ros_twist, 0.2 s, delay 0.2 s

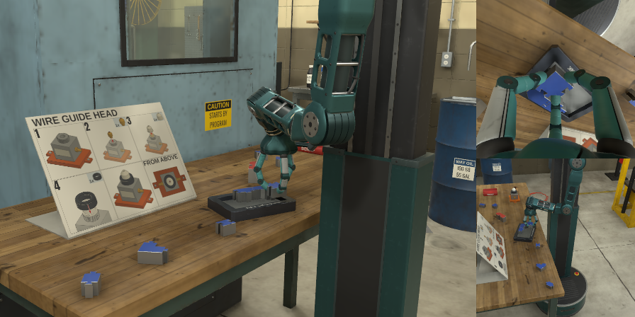R -104 -271 64, 1 -1 -100, 100 -10 1, 35, tips 0 -25 151, 21 12 151, -23 14 152. Base. Camera 1013 487 460, -76 -61 -23, -63 78 2

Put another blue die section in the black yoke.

twist: {linear: {x: -0.004, y: 0.003, z: -0.015}, angular: {x: -0.01, y: 0.01, z: 0.00}}
gripper: {position: 0.020}
thumb: {thumb_x: 0.000, thumb_y: 0.000, thumb_z: 0.000}
index: {index_x: 0.000, index_y: 0.000, index_z: 0.000}
middle: {middle_x: 0.000, middle_y: 0.000, middle_z: 0.000}
cmd_vel: {linear: {x: 0.000, y: 0.000}, angular: {z: 0.00}}
